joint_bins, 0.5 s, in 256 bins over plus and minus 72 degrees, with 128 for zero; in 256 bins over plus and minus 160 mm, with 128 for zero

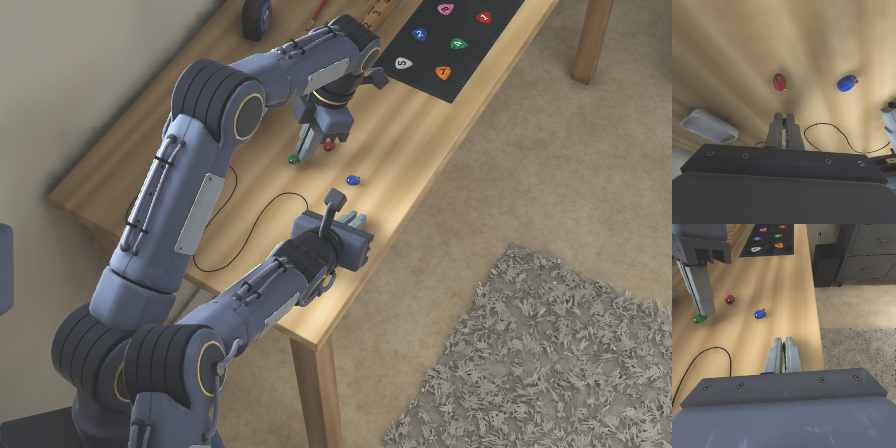R joints -74 88 -26 61 42 -1 162, 418 449 18, 52 63 -57, 77 -63 0, 5. L joints 35 46 -15 59 -17 82 -28, 371 594 30, -38 -7 -92, 18 -98 0, 5. Torso joints 437. Camera 250 -393 1334, 9 54 -84, 97 -23 -4

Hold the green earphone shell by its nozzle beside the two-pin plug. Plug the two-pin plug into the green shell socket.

128 128 128 128 128 128 128 0 128 127 128 128 128 129 128 0 128
